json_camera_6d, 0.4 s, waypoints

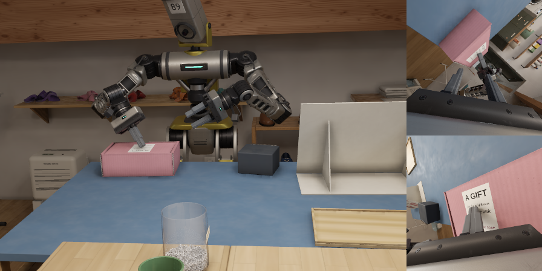R -216 28 1739, 50 84 -18, -82 54 20, 0. L -40 -56 1767, -87 49 -2, -34 -62 -71, 50. Base. Camera 537, -4 -97 -24
{"right": {"position": [-0.216, 0.028, 1.739], "rotation": [-0.267, -0.050, -0.962, -0.821, 0.535, 0.200], "gripper": 0.000}, "left": {"position": [-0.040, -0.056, 1.767], "rotation": [0.360, 0.608, -0.707, -0.336, -0.623, -0.707], "gripper": 0.050}, "base": [0.000, 0.000, 0.000]}

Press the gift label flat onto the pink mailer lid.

{"right": {"position": [-0.214, 0.011, 1.770], "rotation": [-0.266, -0.046, -0.963, -0.822, 0.533, 0.201], "gripper": 0.000}, "left": {"position": [-0.040, -0.056, 1.766], "rotation": [0.353, 0.609, -0.710, -0.340, -0.624, -0.704], "gripper": 0.050}, "base": [0.000, 0.000, 0.000]}
